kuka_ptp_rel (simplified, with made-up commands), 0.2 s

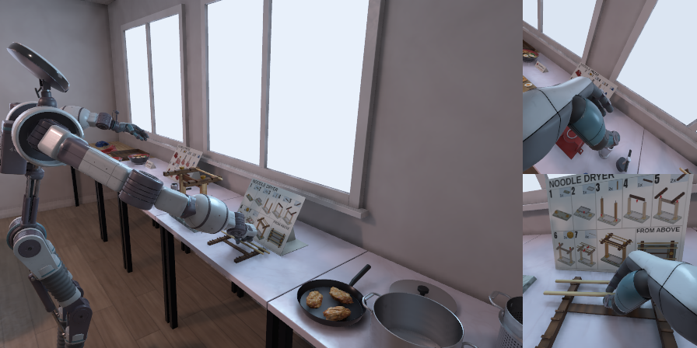R joints 65 65 -83 68 140 -26 -20, 725 -505 833, 4 59 -81, 99 -11 -3, 0, tips 22 47 152, 25 71 154, 9 54 87. L joints 72 97 -65 129 40 -36 126, 616 430 1231, 58 -58 -58, -70 -71 0, 47, tips 21 -24 153, 30 -91 155, 6 -91 154. Torso joints 549. Base. Camera -161 -1717 1577, 62 74 -26, 77 -63 3

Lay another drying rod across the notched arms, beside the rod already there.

R: PTP_REL {A1 2.76, A2 1.65, A3 -1.29, A4 2.45, A5 -2.81, A6 -0.76, A7 4.45}
R: SET_thumb({thumb_x -0.1, thumb_y -4.7, thumb_z 1.9})
R: SET_index({index_x -1.1, index_y 4.3, index_z 1.1})
R: SET_middle({middle_x 0.0, middle_y 0.2, middle_z -3.5})
L: PTP_REL {A1 -0.01, A2 -0.05, A3 0.00, A4 -0.04, A5 0.01, A6 -0.02, A7 -0.02}
L: GRIP(46.3)
